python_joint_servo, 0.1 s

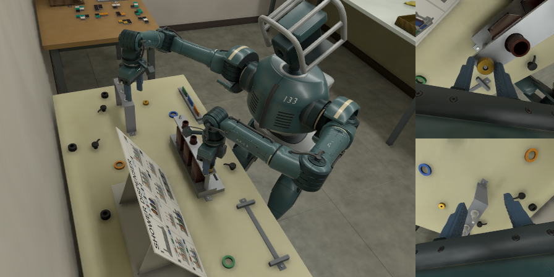R joints 100 74 -74 100 -82 115 -81, 400 -410 231, 0 0 -100, 95 33 0, 62. L joints 99 11 -89 96 99 -92 10, 402 -25 145, 0 0 -100, -97 -26 0, 34. Torso joints 292. Base. Camera 1007 422 995, -57 -44 -69, -67 73 9
right.servo_j([1.743, 1.292, -1.283, 1.751, -1.436, 2.002, -1.408])
right.gripper.move(0.062)
left.servo_j([1.736, 0.199, -1.546, 1.672, 1.735, -1.613, 0.167])
left.gripper.move(0.034)
torso.move(0.292)
base.move(0.000, 0.000, 0.000)

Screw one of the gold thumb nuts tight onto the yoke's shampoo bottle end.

left.servo_j([1.746, 0.199, -1.559, 1.670, 1.746, -1.603, 0.643])
